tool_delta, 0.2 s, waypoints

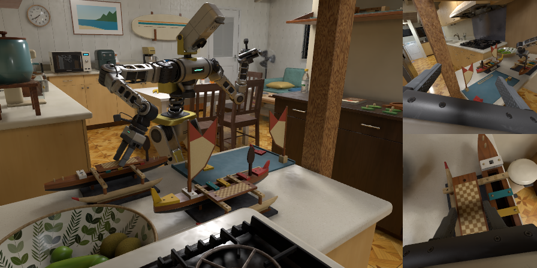R -300 401 986, -49 82 -31, -54 0 84, 53. L 282 65 1700, 0 7 -100, -92 38 3, 110. Base. Camera 1276, 0 29 96, 100 0 0

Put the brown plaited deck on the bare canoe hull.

R498500515501500499490 L500500500 B500500500
